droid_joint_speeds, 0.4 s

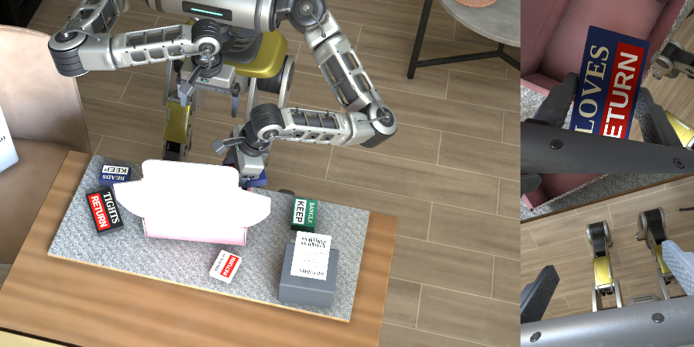R joints 95 4 -78 112 99 -99 109, 275 51 228, 0 0 -100, 0 -100 0, 110. L joints 50 45 -43 118 80 -96 -4, 396 138 152, 5 -36 -93, -90 -42 11, 61. Torso joints 345. Base. Camera 1447 448 1587, -59 -14 -79, -26 97 3

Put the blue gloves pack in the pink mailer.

[0.00, 0.00, 0.00, 0.00, 0.00, 0.00, 0.00, 0.00, 0.08, -0.45, -0.23, -0.43, -0.08, 0.10, -0.60, 0.47, 0.000, 0.000, 0.000, 0.000]
